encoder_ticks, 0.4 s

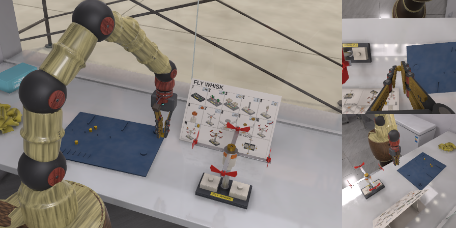R joints 16 10 32 93 0 44 -21, 557 -146 207, 0 0 -100, -8 100 0, 12. Torso joints 261. Base. Camera -560 -587 1094, 78 29 -55, 37 -93 4
2227,2165,2409,3109,2053,2552,1814,12,261,0,0,2048

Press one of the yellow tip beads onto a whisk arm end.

2332,2164,2365,3070,2048,2640,1722,7,261,0,0,2048
